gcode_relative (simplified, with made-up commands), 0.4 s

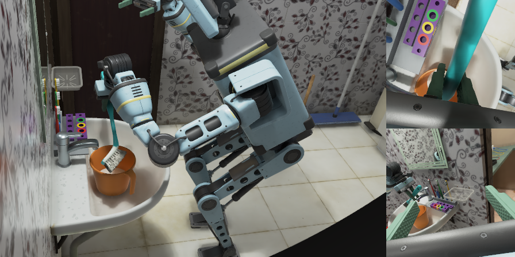R 413 -410 328, 75 66 -7, 66 -75 -2, 110. L 532 50 152, 12 -28 -95, -97 -23 -5, 19. Base. Camera 608 1328 1027, -24 -77 -59, -97 21 12

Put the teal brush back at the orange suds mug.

T2 G91 G1 X0.1 Y-32.7 Z-63.9 A15.9 B4.6 C2.4 S0.1
